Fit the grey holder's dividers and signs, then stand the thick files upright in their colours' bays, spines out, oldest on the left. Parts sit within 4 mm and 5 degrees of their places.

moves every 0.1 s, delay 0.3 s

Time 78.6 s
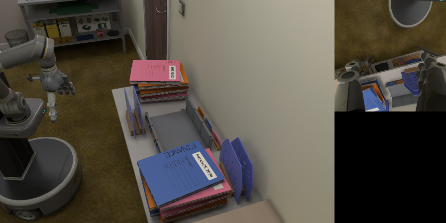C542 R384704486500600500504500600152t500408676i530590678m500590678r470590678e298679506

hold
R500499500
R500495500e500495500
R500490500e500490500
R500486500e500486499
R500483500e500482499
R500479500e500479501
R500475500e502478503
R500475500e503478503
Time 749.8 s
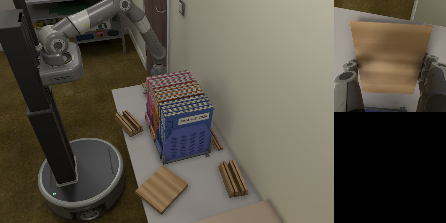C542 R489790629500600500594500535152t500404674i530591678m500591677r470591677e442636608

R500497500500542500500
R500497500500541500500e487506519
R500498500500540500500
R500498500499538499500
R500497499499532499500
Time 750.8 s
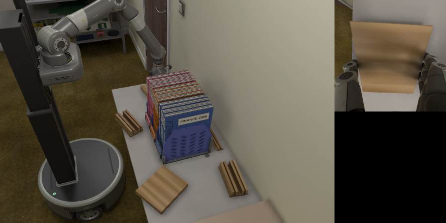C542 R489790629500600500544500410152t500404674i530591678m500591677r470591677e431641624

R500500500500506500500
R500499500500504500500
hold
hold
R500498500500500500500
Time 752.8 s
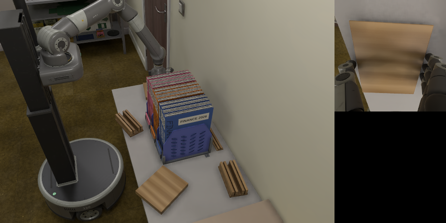C542 R489791629500600500517500402152t500397669i530600673m500600673r470600673e429643627

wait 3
R499487500t500499499i500501499m500501499r500501499
R497473498
R487466489
R475468480500500501500
R466477475500501502500
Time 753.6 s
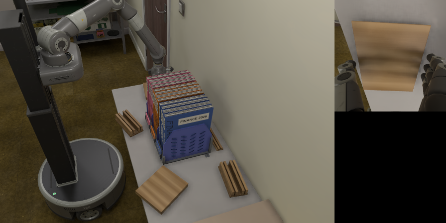C542 R489787629500600500518500402152t500396669i530602671m500602671r470602671e429642627

R461487471499502503500
R459494470499502504500
R458498470500503504500
R458499470500503504500
R458499470499503505500
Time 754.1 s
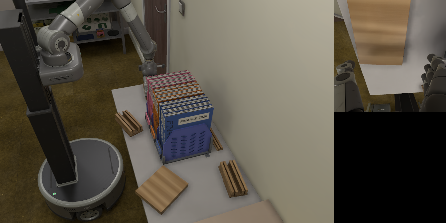C542 R472775616498600500516500401152t500395668i530602671m500603671r470603671e424622622

R458499470499503505500
R458499470500503504500
R460500468500503504500
R463500465499503504500
R466500462499503504500
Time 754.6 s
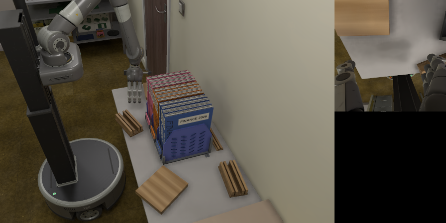C542 R449774600491600500510501400152t500395668i530602671m500603671r470603671e426612611

R470501459500502504500
R476502457500502504500
R480503456500503504500
R484503454500503504500
R487503451500502503500
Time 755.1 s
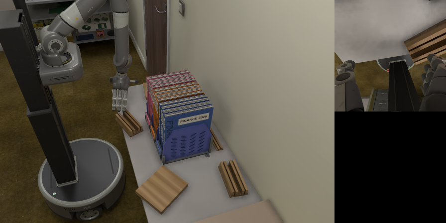C542 R430774579485599500505501400152t500395668i530602671m500603671r470603671e437607589

R490504450500502503500
R490504449499502503500
R491503449499502503500
R491504450499503503500e505509477
R494507453e506513479
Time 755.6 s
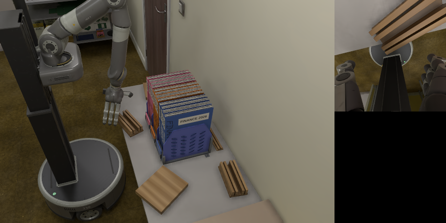C542 R422776552479598501500501400152t500395668i530602671m500603671r470603671e445609559

R498511458499502502500e508516482
R503516469e510521486
R508521480
R510521487
R509519490
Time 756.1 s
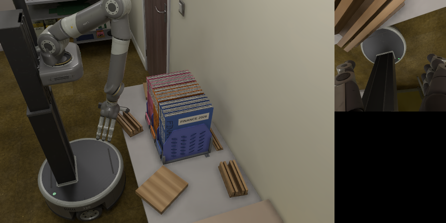C542 R419780526474597502496501400152t500395668i530603671m500603671r470603671e449616545

R506512494
hold
R501500500
R500500500
hold
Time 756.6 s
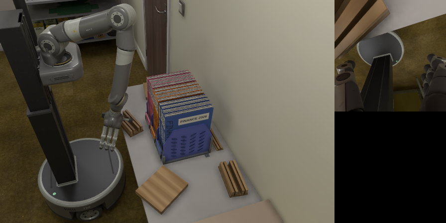C542 R423789520474597501496500400152t500395668i530603671m500603671r470603671e453627541

hold
hold
hold
R507500502
R515500505
R516500506
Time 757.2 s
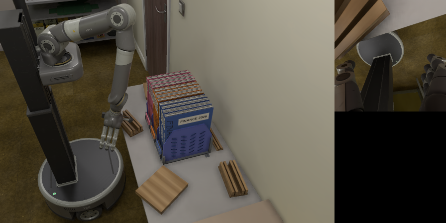C542 R424789520474597501496500400152t500395668i530603671m500603671r470603671e453627540

R514500504
R513500503
R513500504
R513500505
R513500504
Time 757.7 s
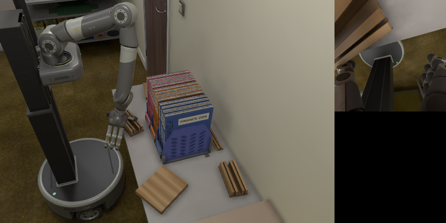C542 R430789522474597501496500400152t500396668i530603671m500603671r470603671e455628549

R513500503
R510499503
R499493499
R490486493500500499500
R494477483502500496500
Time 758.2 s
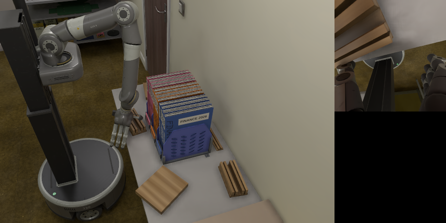C542 R437789525474597501496500400152t500396668i530603671m500603671r470603671e456629557

R503469475503500494500
R509466471503501492500
R511467473502501492500
R509474478502500494500
R507482484502500496500
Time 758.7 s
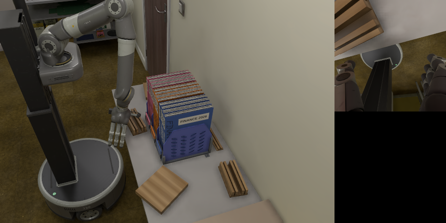C542 R437778516481598503497503400152t500396668i530602671m500603671r470603671e451618548

R504491491501500498500
R502497497500500499500
hold
hold
hold
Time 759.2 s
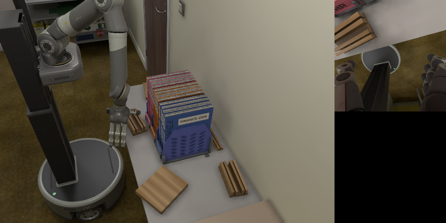C542 R441767507490599507497506400152t500396668i530603671m500603671r470603671e441606539

B499500497
B494500490
B488500479
R498499498 B482500469
B477501459
B473501451
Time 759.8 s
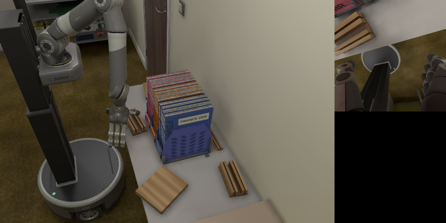C542 R440767506490599506495506400152t500396668i530603671m500603671r470603671e440606537

B468501444
B465502437
B462502429
R499500499 B461502427
B460503425
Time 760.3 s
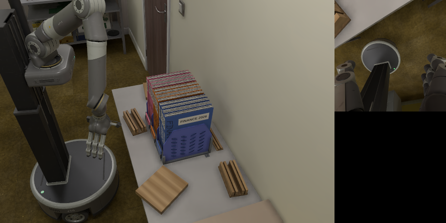C542 R417767488491599508478506403152t500396668i530603671m500603671r470603671e423606518

B460503424
B461503428
B463502432
B466502437
R501500501 B470502443
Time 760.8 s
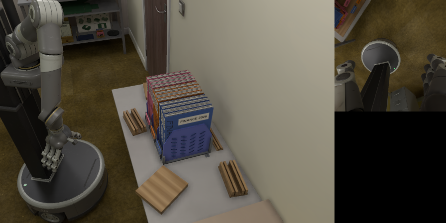C542 R373767467494599510451506413152t500396668i530603671m500603671r470603671e388606495

B475502451
B480501462
B485501472
R502500500 B490501481
hold
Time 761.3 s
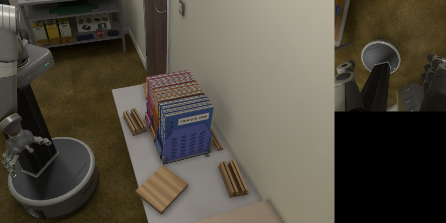C542 R335767461497599511432506427152t500396668i530603671m500603671r470603671e355606484

B506501496
B517501495
R502500500 B528500489
B537500485
B546499484
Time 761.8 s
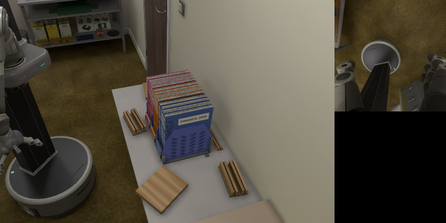C542 R327767461498599511428506431152t500396668i530603671m500603671r470603671e348606483

B554499484
B559499485
B562499485
B564498484
B564498485
